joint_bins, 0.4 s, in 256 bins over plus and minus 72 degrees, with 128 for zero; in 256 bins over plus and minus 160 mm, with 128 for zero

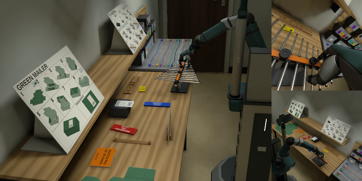R joints -59 20 106 17 0, 342 503 161, 0 0 -100, 51 86 0, 33, tips 15 15 124, 14 83 126, 7 43 74. Torso joints 518. Base. Camera -1736 334 1025, 86 23 -45, 23 -97 -7

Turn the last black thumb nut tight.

126 123 136 126 128 80 128 128 128 129 124 128 128 128 128 128 128 128 128
